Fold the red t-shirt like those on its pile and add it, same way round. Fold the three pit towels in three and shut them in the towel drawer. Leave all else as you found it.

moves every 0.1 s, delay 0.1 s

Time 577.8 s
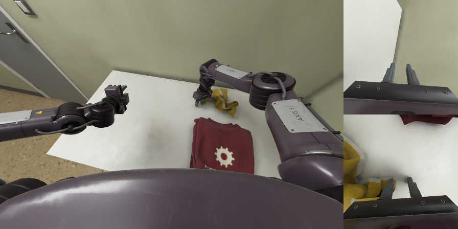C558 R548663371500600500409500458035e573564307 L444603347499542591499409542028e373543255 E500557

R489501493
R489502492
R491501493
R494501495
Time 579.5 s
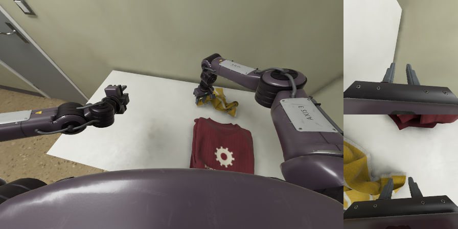C558 R549656371499600499407499464038e576561306 L444603347499542591499409542028e373543255 E500557

R503510499
R501508498
R500507498
R500506498
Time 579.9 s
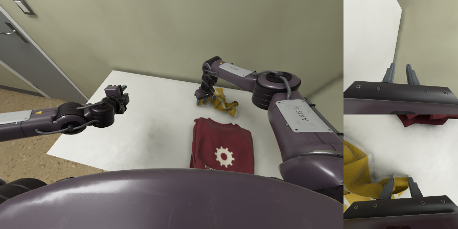C558 R550661371499600499407499464038e574564307 L444603347499542591499409542028e373543255 E500557

hold
hold
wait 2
R501500498
R501501498
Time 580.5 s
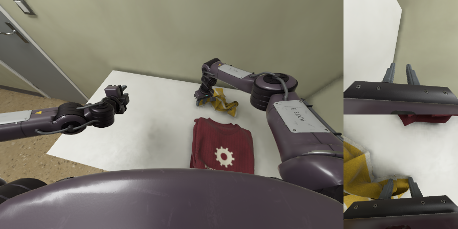C558 R550662371499600499407499464038e574564306 L444603347499542591499409542028e373543255 E500557

hold
R501500498
R501501498
R500501498500500500506
hold
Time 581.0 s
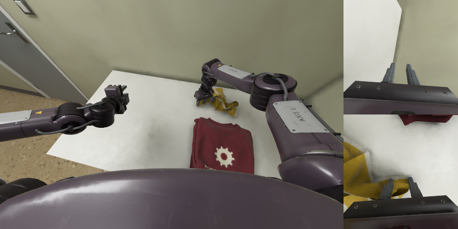C558 R550663371499600500407499464038e574565307 L444603347499542591499409542028e373543255 E500557

R499501497500500500512
R498501497
R499501497500500500505
R498501497
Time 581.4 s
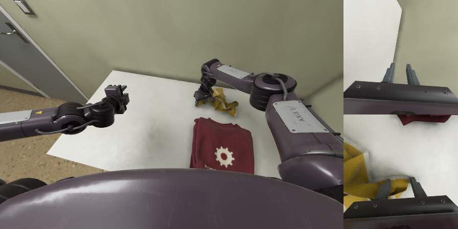C558 R549663371500600500407500464055e573565307 L444603347499542591499409542028e373542255 E500557

R499501497
R499501497500500501500
hold
hold
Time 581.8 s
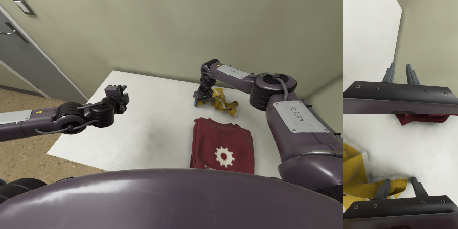C558 R549663371499600500407499464055e574565307 L444603347499542591499409542028e373543255 E500557

R501498498
R501494497500500500497
R500489497
R498486497500500500489
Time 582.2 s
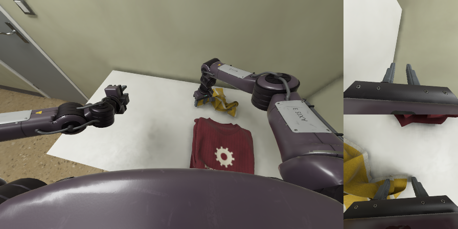C558 R549660370500600500407500464055e575563306 L444603347499542591499409542028e373543255 E500557

R494488495
R489492493500500500486
R486498493
R486503494
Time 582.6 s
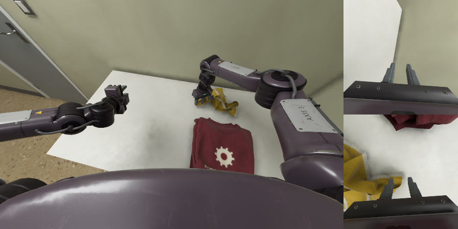C558 R544657368500600500407500464036e576562306 L444603347499542591499409542028e373543255 E500557

R492506495
R498508497
R501508498
R501507498
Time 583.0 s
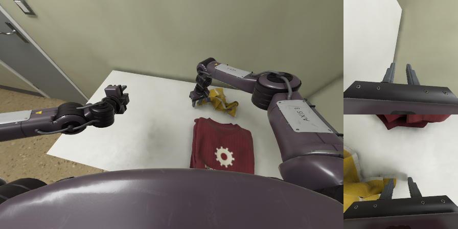C558 R542661367500600500407500464036e574564306 L444603347499542591499409542028e373543255 E500557

R501505499
R501503499
hold
hold
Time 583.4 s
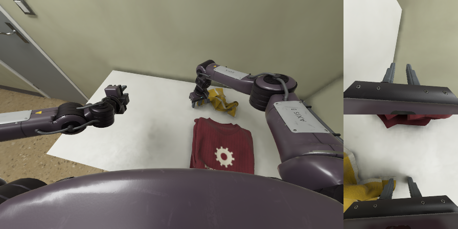C558 R542662367500600500407500464036e574565306 L444603347499542591499409542028e373543255 E500557

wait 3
R501499499
R501499500
hold
hold
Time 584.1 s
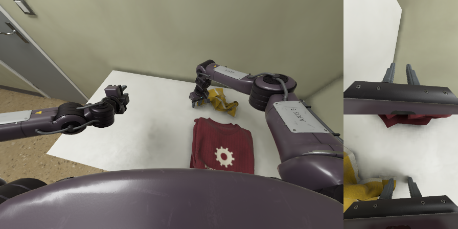C558 R542662368500600500407500464036e573565307 L444603347499542591499409542028e373543255 E500557

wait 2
R501500498
R501501498
hold
R498500498
R492500498
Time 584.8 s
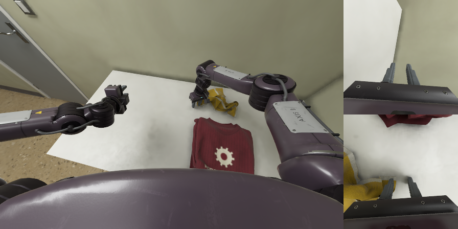C558 R542663368500600500407500464036e573565306 L444603347499542591499409542028e373543255 E500557

R488501498
R487501497
R488501497
R488501497
